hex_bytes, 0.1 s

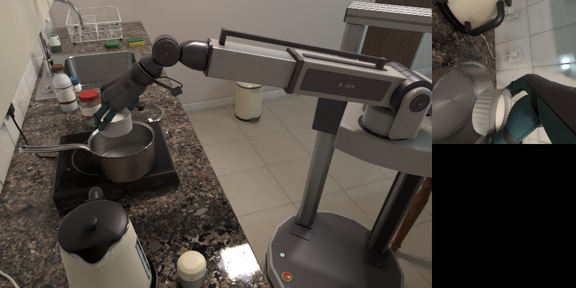R -269 439 721, -47 81 34, -58 0 -81, 81, tips 16 0 123, 24 97 121, 6 95 123, -8 28 65, -17 31 56. Camera 654, 0 59 81, 100 0 0

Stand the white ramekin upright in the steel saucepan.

83980884480080080049A7EA801800800800800800800800800800800800800800
